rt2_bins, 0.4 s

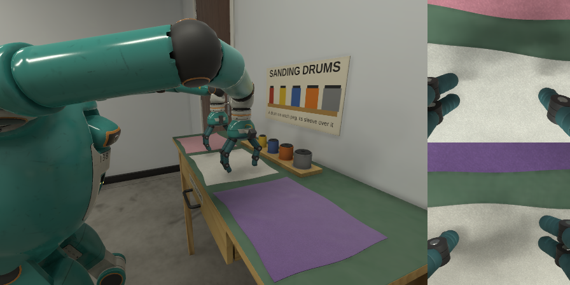R 550 -127 907, -1 0 -100, -100 0 1, 80, tips 0 -49 145, 12 48 147, -12 48 147. L 562 106 905, 0 -1 -100, 100 1 0, 79, tips 0 49 145, 12 -48 146, -12 -47 147. Base. Camera 276 -668 1160, 31 91 -28, 94 -33 -5

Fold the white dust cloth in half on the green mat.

0 131 134 112 128 128 128 93 128 128 128 128 128 128 128 128 128 128 127 112 128 127 127 93 128 128 128 128 128 128 128 128 128 128 128 128
